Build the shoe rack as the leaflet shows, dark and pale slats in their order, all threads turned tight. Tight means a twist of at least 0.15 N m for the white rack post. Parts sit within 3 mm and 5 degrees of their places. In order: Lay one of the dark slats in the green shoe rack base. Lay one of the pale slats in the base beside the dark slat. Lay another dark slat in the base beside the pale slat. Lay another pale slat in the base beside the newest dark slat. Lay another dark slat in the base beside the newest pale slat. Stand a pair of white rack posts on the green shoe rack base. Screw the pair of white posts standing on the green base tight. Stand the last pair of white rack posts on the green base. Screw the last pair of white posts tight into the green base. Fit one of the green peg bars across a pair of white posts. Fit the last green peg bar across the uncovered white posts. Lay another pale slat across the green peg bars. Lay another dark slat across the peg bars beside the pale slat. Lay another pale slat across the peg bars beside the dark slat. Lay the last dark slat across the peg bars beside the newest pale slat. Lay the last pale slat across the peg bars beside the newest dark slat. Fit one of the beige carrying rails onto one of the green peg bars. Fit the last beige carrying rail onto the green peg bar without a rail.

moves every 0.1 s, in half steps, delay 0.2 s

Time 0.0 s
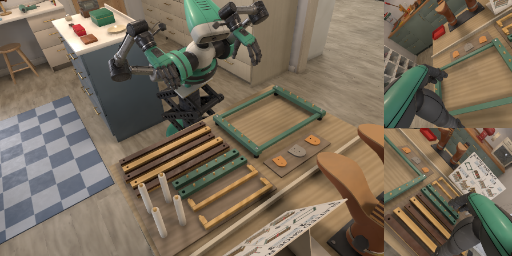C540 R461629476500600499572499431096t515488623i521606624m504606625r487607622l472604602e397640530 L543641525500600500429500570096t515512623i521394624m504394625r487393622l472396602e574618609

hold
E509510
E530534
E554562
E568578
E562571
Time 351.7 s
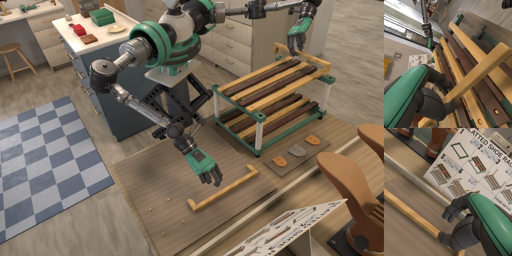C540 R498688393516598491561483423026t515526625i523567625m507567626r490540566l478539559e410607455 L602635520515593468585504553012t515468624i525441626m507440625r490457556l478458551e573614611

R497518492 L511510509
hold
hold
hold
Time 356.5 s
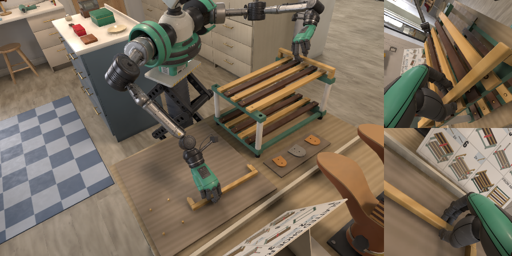C540 R497704389505599491552490415013t515531625i524560626m507559627r490540566l478539559e427606451 L610646526517594470583503556017t514471625i524439626m507438625r490457556l478458551e573617614

Rt503526491i498490496m499488495r500500497l501500497 Lt501506500i500491500r500501505l501502505
Rt503527489i498488495m499487494r500500497 Lm499495500r500503505l501501503
Rt503526490r500500497l500500498 Lr500502506l501502504
Rr500500497l500500498 Lr500501505l501501504
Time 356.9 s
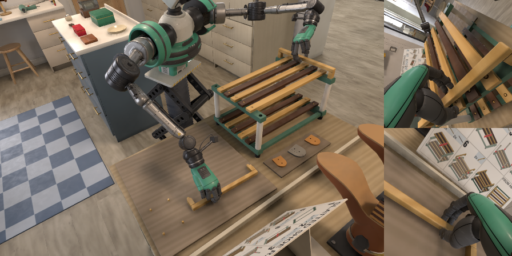C540 R497705389505600491552490415011t515533624i524559625m506559626r490540563l479539557e427606451 L610646526517594469583503556035t515479625i524428626m507429625r490458560l478460555e573617614

Rr500500497l500501498 Ll501501503
Rr500500497l501501498 Lr500500502
R500496500 L500498500
R500488500r500501498l500501498 L500488500
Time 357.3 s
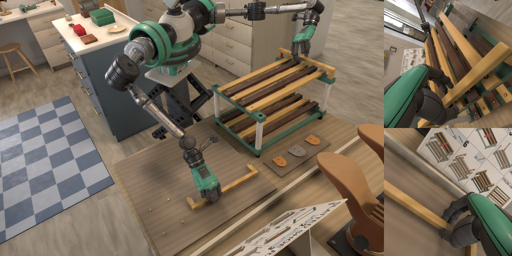C540 R497705389505600491552490415010t515533624i524559625m506558625r491540560l479540554e427606451 L610646526517594469583503556036t515479625i524428626m506428625r490460565l479461559e573617614

R500476500 L497474499
R501458504499498498500 L488460493498498501500
R502444511498492494500r499501498l500501498 L476454485498500504500
R504438521498482487500 L453462469496500505500
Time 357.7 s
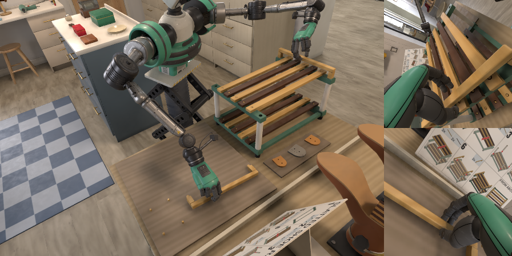C540 R497701389505599491552490415010t515533624i524559625m506558625r491541558l479541552e426604451 L609642525517594469583503556036t515479625i524428626m506428625r490460566l479461559e573616614

R506442530497474481500 L433474453494500509500
R506448534497470478500r500502499 L426486451494500509500
R510456537496470476500 L429492451494502509500e499506496
R514456539495468474500 L428494449492502510500e500504493
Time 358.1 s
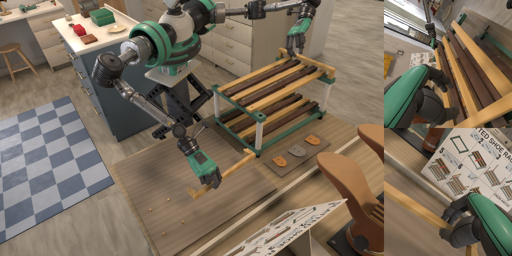C540 R498688394517598490562482424010t515533624i524559625m506558625r490542556l478542551e414603454 L598635518513593466582509556036t515479625i524428626m506428625r490460566l479461559e573616613

R513452542496464472500 L419494443492500513500
R509444539494462470500 L411494439492500513500
R508444541494460470500e508444509 L410494437492502513500
R509444542494460470500e516450506 L410492437491502511500
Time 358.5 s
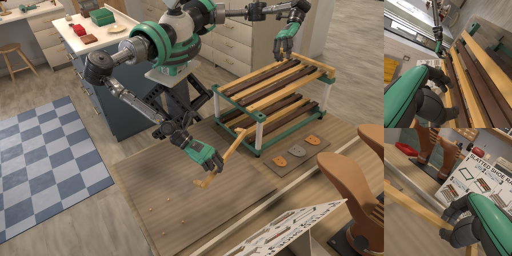C540 R502679403538592493574465443010t515533624i524559625m506558625r490543555l478542550e405602458 L580633506505592462582518555036t515479625i524428626m506428625r490460566l479461559e573617611

R509444542494460470500e512468504 L410492437491500511500
R510444541494460470500 L410494437492500513500
R513444542497460471500 L410494437492502513500e492506459
R513446542497460471500 L409494438491502511500e491504458
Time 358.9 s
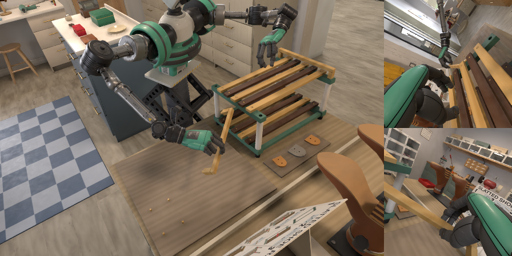C540 R505666413558581502578445468010t515533624i524559625m506558625r490543555l478542550e406593460 L560632493497590457580528553036t515479625i524428626m506428625r490460566l479461559e573620604

R512448543494460470500 L409492438491500511500e489506455
R513448542494460470500 L410494437492500513500e486508450
R514448543494460470500 L410494437491500511500e483506446
R513448542494460470500 L411494439491500511500e481508446
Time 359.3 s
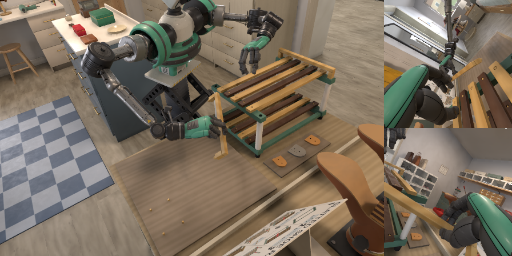C540 R509654422571568518569428494010t515533624i524559625m506558625r490543555l478542550e406595459 L539630480488587452577539550036t515479625i524428626m506428625r490460566l479461559e570621594

R515448541494460470500 L411492439491502511500e476508442
R514452539496462472500 L415496441491502511500e472506444
R513464534496468476500 L425502449492500510500
R511478527498476482500 L446508462493500507500
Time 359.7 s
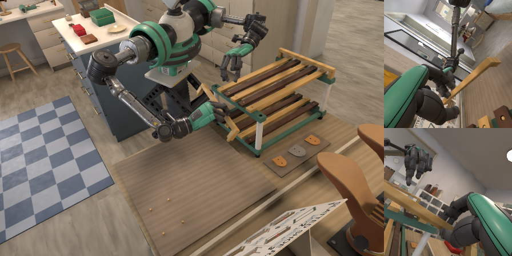C540 R512643432577553537551415516010t515533624i524559625m506558625r490543555l478542550e409601456 L519629466480583447574548547036t515479625i524428626m506428625r490460566l479461559e566622582

R506494516499486488500 L468512478496500505500
R503502508501494494500 L486510490
hold
L498500501
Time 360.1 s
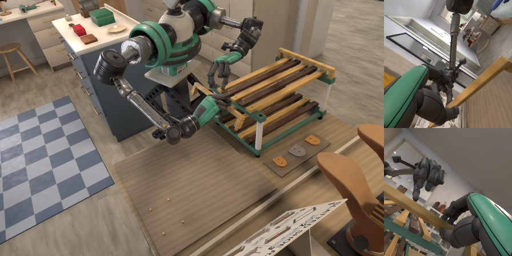C540 R514639437576545548537411525010t515533624i524558625m506558625r490543555l478542550e417600454 L509631459476580445572553545036t515479625i524428626m506428625r490460566l479461559e560624574

hold
R500500500
hold
Rt503526489i497488495m500488495
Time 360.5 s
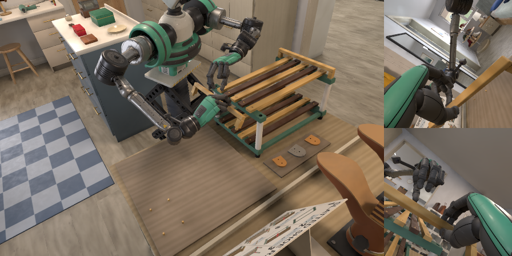C540 R514639437576544548537410525010t515533624i524558625m506558625r490543555l478542550e418600454 L508631459476580444571553545036t515479625i524428626m506428625r490460566l479461559e560625573

L498504497
L492516488501500497500
L488526482502500496500
L489528481
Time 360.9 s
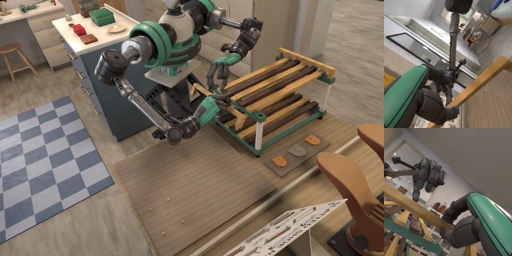C540 R514640437576544548537410525010t515533624i523559625m507559626r490543555l478542550e418600454 L508632458476580444572553545036t515479625i524428626m506428625r490460566l479461559e560625573

L493526483
L496520486
L496512491
hold
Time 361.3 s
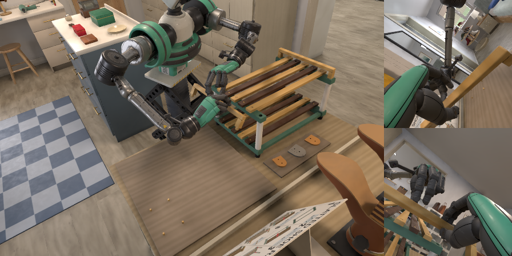C540 R514640437576544548537410525010t515533624i523559625m507559626r490543555l478542550e418600454 L506638454477581445572552546036t515479625i524428626m506428625r490460566l479461559e557627570

hold
hold
Lt500494500i499508500m500505500
hold
Lt500494500i500508499m500505500
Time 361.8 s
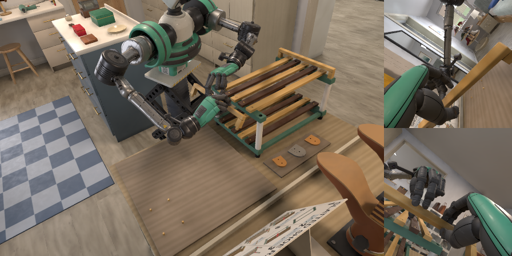C540 R514640437576544548537410525010t515533624i523559625m507559626r490543555l478542550e418600454 L505639453477580445572552546036t515479625i524428626m506428625r490460566l479461559e556628569

Lt500494500i500508499m500505500
Lt500495500m500505500
Lt500495500i500505500m500505500
Lt500500499i500500499m500505500
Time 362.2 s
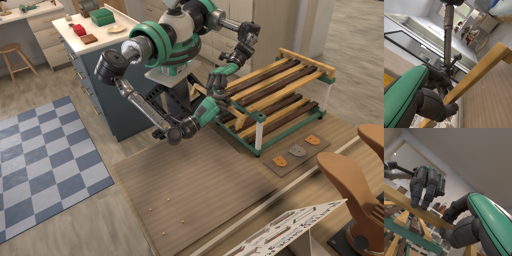C540 R514640437576544548537410525010t515533624i523559625m507559626r490543555l478542550e418600454 L505639453477580445572552546020t515471625i524438625m506434625r490460566l479461559e556628569

Lm500505500
Lm500505500
Lt500493499i500502500m500501499
Lt501484496i499506499m500504497r500500498l500499498
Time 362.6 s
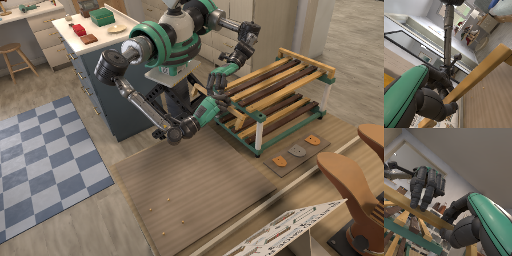C540 R514640437576544548537410525010t515533624i523559625m507559626r490543555l478542550e418600454 L505639453477580445572552546016t515471625i524439625m506440626r490460566l479461559e556628569

Lt502478493i498509497m500508495r500500497l501500497
Lt502478492i498511496m499510495r500500497l501500497
Lt502479493r500500497l501500497
Lr500500497
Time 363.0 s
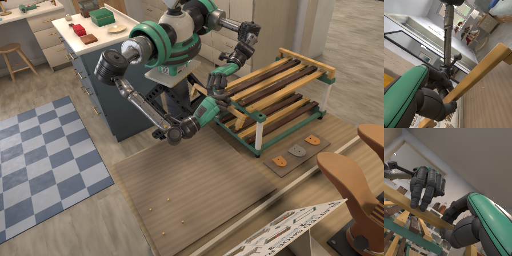C540 R514640437576544548537410525010t515533624i523559625m507559626r490543555l478542550e418600454 L505639453477580445572552546013t516468624i524440625m507440625r490460564l479461557e556628569

Lr500500497l500500498
Lr500500497l500500498
Rt502515495i499494498m499493497
Rt500501500i500499500m500499500 Lr500499498l500499498
